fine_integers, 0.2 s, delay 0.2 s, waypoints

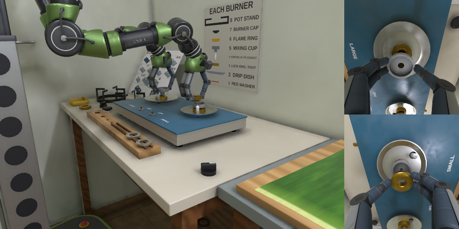R 424 -378 942, 0 0 -100, -99 14 0, 39, tips 0 -29 145, 12 27 146, -12 28 146. L 467 -147 943, 0 0 -100, 96 -27 0, 50, tips 0 34 145, 12 -34 147, -12 -34 147. Base. Camera -264 -991 1131, 65 71 -27, 73 -69 -3
42434,-37789,94182,-20649,23664,39,3907,0,-2894,14485,1152,2694,14630,-1152,2753,14615,46709,-14693,94259,-24957,-19011,-37,5021,0,3361,14520,1151,-3369,14655,-1152,-3373,14657,0,0,0

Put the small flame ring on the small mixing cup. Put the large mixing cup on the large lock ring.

42495,-37830,94164,-20662,23659,63,2418,0,-1959,14246,1151,1827,14438,-1151,1987,14416,46947,-13708,94261,-24894,-19106,-4,3632,0,2302,14327,1151,-2442,14510,-1152,-2486,14533,-4,14,1
